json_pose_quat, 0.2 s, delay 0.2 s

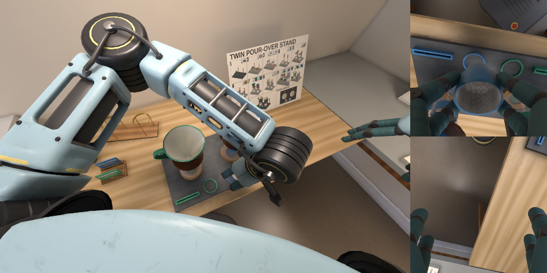R 363 -379 1021, 0 0 -100, 63 78 0, 112, tips 19 -66 131, 19 66 132, -19 66 132, -19 -66 131. L 275 -60 923, 17 11 -98, -68 73 -3, 38, tips 19 27 131, 19 -28 131, -19 -27 131, -19 28 131. Base. Head 12 57. Camera 121 12 1341, 53 11 -84, 20 -98 0
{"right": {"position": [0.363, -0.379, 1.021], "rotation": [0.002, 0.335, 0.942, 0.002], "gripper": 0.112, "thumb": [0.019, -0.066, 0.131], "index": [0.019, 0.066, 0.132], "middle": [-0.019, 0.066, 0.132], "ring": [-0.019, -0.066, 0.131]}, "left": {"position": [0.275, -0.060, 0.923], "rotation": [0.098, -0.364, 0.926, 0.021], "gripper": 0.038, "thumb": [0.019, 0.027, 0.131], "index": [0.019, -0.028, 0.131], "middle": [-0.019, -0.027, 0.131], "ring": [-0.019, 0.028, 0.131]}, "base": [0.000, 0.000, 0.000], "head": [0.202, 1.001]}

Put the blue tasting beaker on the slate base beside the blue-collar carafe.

{"right": {"position": [0.362, -0.379, 1.021], "gripper": 0.111, "index": [0.019, 0.065, 0.132], "middle": [-0.019, 0.065, 0.132]}, "left": {"position": [0.300, -0.057, 0.861], "rotation": [0.095, -0.290, 0.952, 0.029], "gripper": 0.024, "thumb": [0.018, 0.020, 0.129], "index": [0.019, -0.016, 0.128], "middle": [-0.019, -0.016, 0.128], "ring": [-0.019, 0.015, 0.128]}}
